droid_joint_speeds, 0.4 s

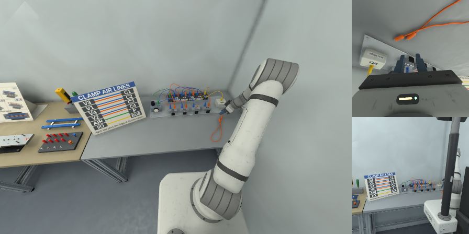R joints 33 44 97 40 42 69, 604 -233 93, 29 32 -90, -73 68 1, 29. Torso joints 528. Base. Camera 1 147 755, 65 -3 -76, -4 -100 0

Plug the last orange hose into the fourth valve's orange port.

[0.07, -0.07, 0.29, 0.63, -0.40, -0.03, 0.74, 0.000, 0.000, 0.000, 0.000]
